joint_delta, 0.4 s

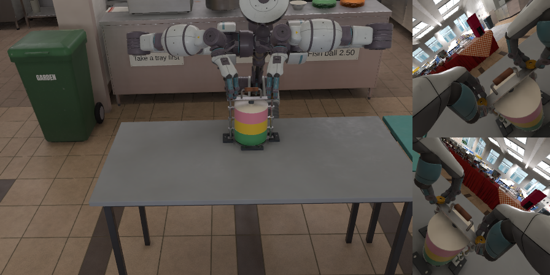R joints 148 63 -90 128 78 -71 51, 652 -175 232, 9 3 -100, 95 31 9, 18, tips 20 38 153, 34 76 154, 8 78 154. L joints 147 39 -88 126 71 -85 81, 650 9 231, 8 -1 -100, -99 13 -8, 19, tips 23 -38 153, 34 -78 154, 8 -77 154. Torso joints 282. Camera 2251 -185 1001, -85 -6 -53, -4 100 -4

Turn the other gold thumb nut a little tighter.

R523460480512451398681485t505531489i497485495m500486494 L468548526497530618304485t501466487i496518494m499516493
